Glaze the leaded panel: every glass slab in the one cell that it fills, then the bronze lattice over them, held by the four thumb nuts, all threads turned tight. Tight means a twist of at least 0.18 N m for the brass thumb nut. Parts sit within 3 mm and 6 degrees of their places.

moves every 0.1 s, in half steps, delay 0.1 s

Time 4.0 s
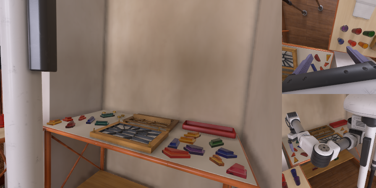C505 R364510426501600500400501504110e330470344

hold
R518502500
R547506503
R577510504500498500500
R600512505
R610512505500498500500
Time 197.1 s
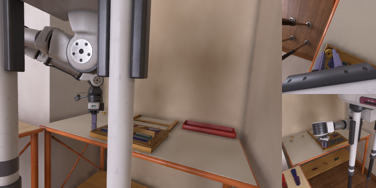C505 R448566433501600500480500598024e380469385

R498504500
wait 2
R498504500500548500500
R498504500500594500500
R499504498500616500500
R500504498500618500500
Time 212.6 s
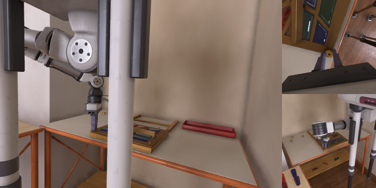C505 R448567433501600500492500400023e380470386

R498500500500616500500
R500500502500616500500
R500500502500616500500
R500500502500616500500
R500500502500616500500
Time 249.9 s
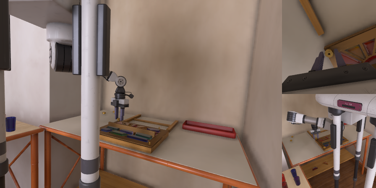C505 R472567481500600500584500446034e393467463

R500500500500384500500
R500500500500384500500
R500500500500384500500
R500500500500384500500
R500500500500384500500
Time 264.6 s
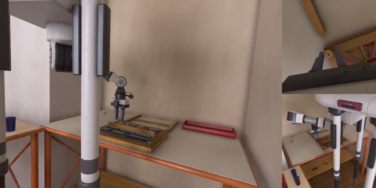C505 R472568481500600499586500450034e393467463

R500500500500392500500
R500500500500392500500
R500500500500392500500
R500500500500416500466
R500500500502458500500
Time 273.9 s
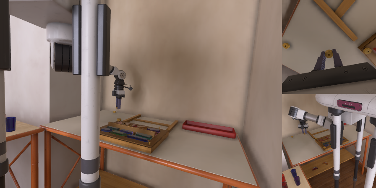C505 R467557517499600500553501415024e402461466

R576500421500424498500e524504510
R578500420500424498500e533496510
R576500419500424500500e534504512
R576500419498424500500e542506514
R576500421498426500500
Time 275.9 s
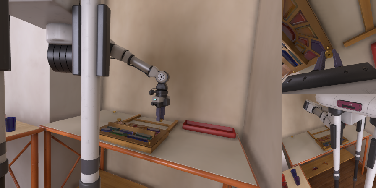C505 R531557452501600499566500575024e449460471

R496528499
R496532499
R496530499
R499524498
R500520500
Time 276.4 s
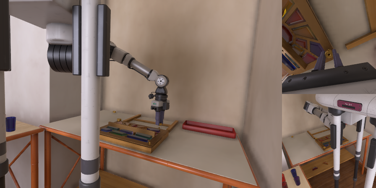C505 R530563452500600499566501575024e451464472

R500518502
R500516500
R500510500
hold
hold
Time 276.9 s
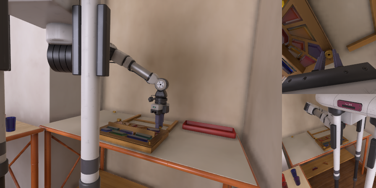C505 R530567452500600499566500575023e452466472

R500506500500500500511
hold
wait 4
R499502498
R499498498
R499498498501502502466
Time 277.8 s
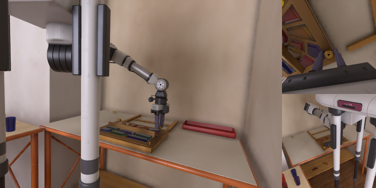C505 R530567452500600499566501575034e452466472

hold
R500498500500500500500
hold
R500498498
hold
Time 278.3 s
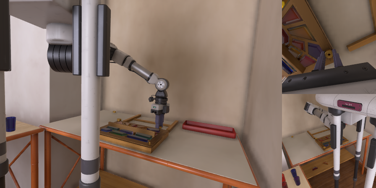C505 R530567452500600499567501575023e452466472

R500498498500526500500
R500498498500570500500
R500498498500604500500
R500498498500616500500
R500498498500618500500
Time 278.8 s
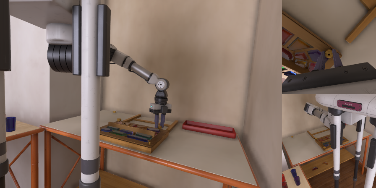C505 R530567452500600500595500530023e452467473

R499500498500618500500
R499500498500618500500
R499500498500618500500
R499500498500618500500
R498500500500618502500
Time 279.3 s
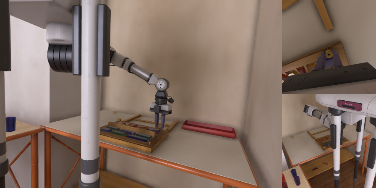C505 R530567452500600500573500431023e450470473

R498500500500616502500
R498500500500616500500
R498500500500618502500
R498500500500618502500
R498500500500616500500
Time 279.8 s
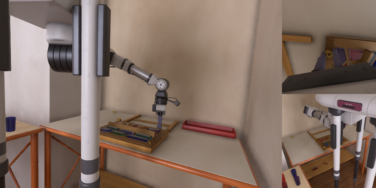C505 R530567451500600500475500403023e450472474

R498500501500616500500
R498500501500616502500
R498500501500616502500
R498500501500616500500
R498500501500618500500
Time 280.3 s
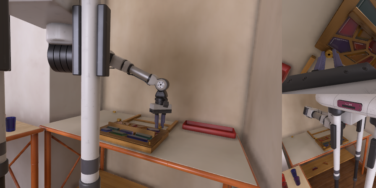C505 R530567451500600499403500474023e449474474

R498500501500618502500
R500500502500616500500
R500500502500616500500
R500500502502616500500
R500500502502616500500
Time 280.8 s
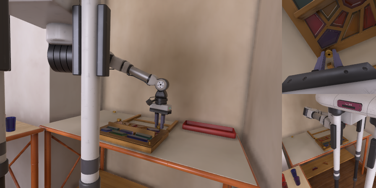C505 R530567451500600499430501572023e448476475

R500500502500616500500
R500500500500592500500
R500500500502548500500
hold
hold
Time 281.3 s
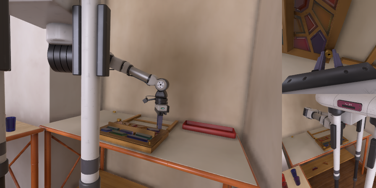C505 R530567451500600499497501600023e448477475

R500500500500500500511
hold
hold
hold
R500500500500492500500
R500500500500452500500
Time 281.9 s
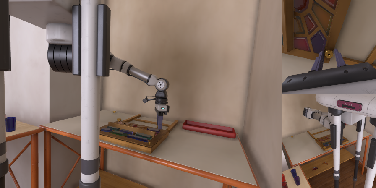C505 R530567451500600499497501600034e448477475

R500500500500410500500
R500498500500388500500
R500498500500384500500
R500500498500384500500
R500500498500384500500
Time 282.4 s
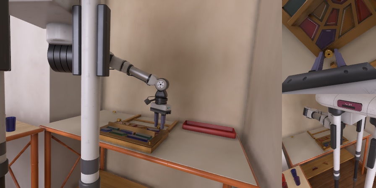C505 R530567451500600499429500571034e448476475

R500500500500384500500
R500500500500384500500
R500500500500384500500
R500498500500384500500
R500500500500384500500
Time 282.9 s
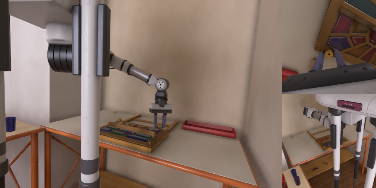C505 R530567451500600499404500473034e448475474

R500500500500384500500
R500500502500384500500
R500500502500384500500e505486497
R500500500500384500500
R500500498500384500500
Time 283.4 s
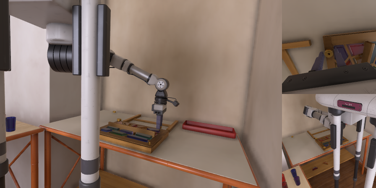C505 R530567451500600499476499403034e449473474

R500500500500384500500
R500500500500384500500
R500500500500384500500
R500500498500384500500
R500500500500384500500
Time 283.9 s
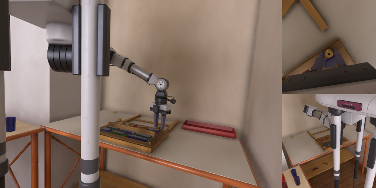C505 R530567451500600499573500431034e450470474

R500500500500384500500
R500500500500384500500
R500500500500384500500
R500500500500382500500
R500500500500390502466
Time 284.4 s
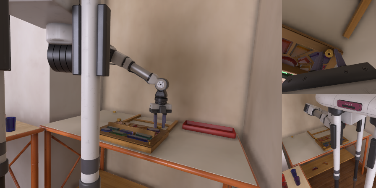C505 R530567451500600499596500529034e451468473

R500500500500430502500
hold
hold
hold
R500500498500500500500
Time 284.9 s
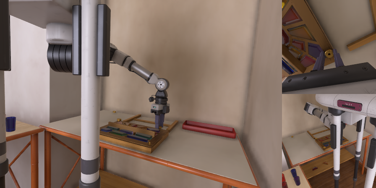C505 R530567451500600499568501573024e452466472

R500500500500508500500
R500500500500548500500
R500500500500590500500
R500500500500610500500
R498500500500614500500
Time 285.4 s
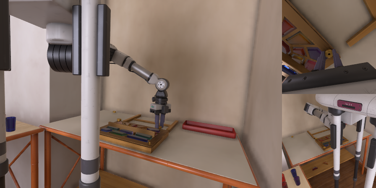C505 R530567451499600499588501547023e452467473

R498500500500616500500
R499500498500616500500
R500500498500616500500
R500500498500618500500
R498498500498618500500
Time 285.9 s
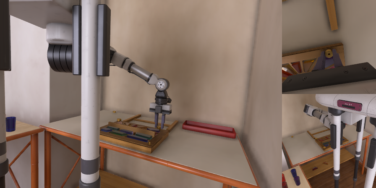C505 R530567451500600500585500447023e450470473

R498498500498616500500
R498498500500616500500
R499498498500616500500
R498498500500616500500
R498498500500616502500
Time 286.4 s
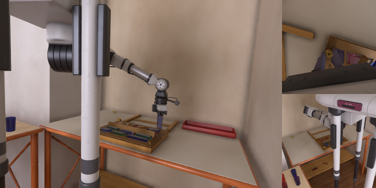C505 R530567451500600500496500400023e449472474

R498498500500616502500
R498498500500616500500
R498498500500616500500
R498498500500616502500
R498498500500616502500
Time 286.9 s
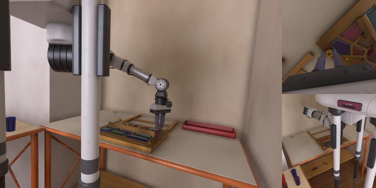C505 R530567451500600500411500455023e449474474

R498498500500616500500
R498498500500616502500
R498498500500618502500
R500498500500618500500
R500498500500616500500
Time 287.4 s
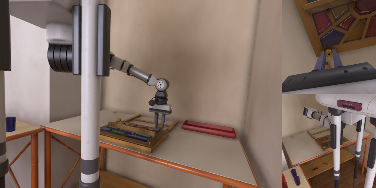C505 R530567451500600499417500556023e448476475

R500498500500616500500
R498498500500608500500
R498498500500570500500
hold
hold
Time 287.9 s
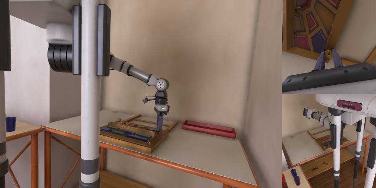C505 R530567451500600499494501600023e448477475

hold
R500498500500500500511
hold
hold
hold
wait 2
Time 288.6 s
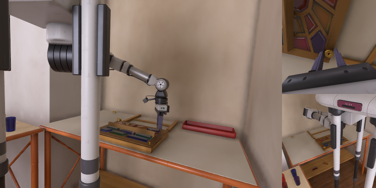C505 R530567451500600499496501600034e448477475

R500500500500474500500
R500500500500430500500
R500500500500396500500
R500500500500386500500
R500500498500384500500
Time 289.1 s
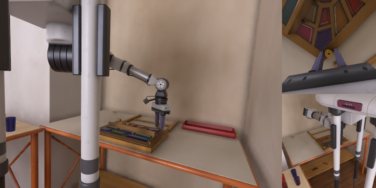C505 R530567451500600500445500584034e448476475

R500500498500384500500
R500500500500384500500
R500500500500384500500
R500500500500384500500
R500500500500384500500
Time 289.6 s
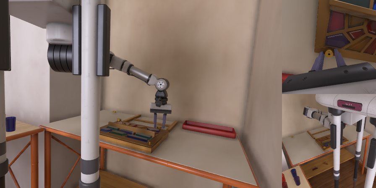C505 R530567451500600500400500494034e448475475

R500500502500384500500e502488499
R500500500500384500500
R500500500500384500500
R500500500500384500500
R500500500500384500500
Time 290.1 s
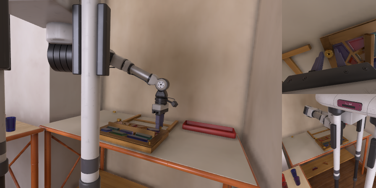C505 R530567451499600500456499410034e449473474

R500500500500384500500
R500500500500384500500
R500500500500384500500
R500500500500384500500
R500500500502382500500
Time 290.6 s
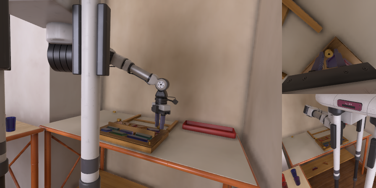C505 R530567451500600499557499418034e450472474

R500500500502382500500
R500500498500384500500
R498500500500384500500
R500500500500384500500
R500498500500384500500
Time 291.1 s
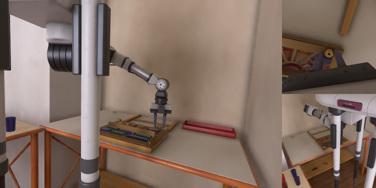C505 R530567451499600499600501509034e451469473

R500498500500384500500
R500500500500410500466
R500502500500454500500
hold
hold
